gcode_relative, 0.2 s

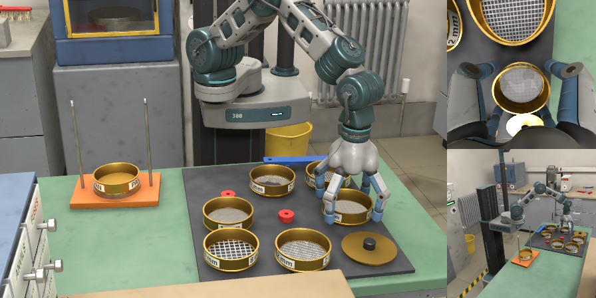R 578 174 39, 0 0 -100, 75 67 0, 118, tips 0 -69 158, 71 0 158, 0 68 158, -71 0 158. Base. Camera 1612 -211 707, -89 10 -45, 11 99 0

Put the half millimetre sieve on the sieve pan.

G91 G1 X-0.1 Y-0.4 Z-0.4 A0.0 B0.0 C0.0 S110.1
M100 (thumb) 0.0 2.5 0.0
M100 (index) -2.1 0.0 0.0
M100 (middle) 0.0 -2.9 0.0
M100 (ring) 2.1 0.0 0.0
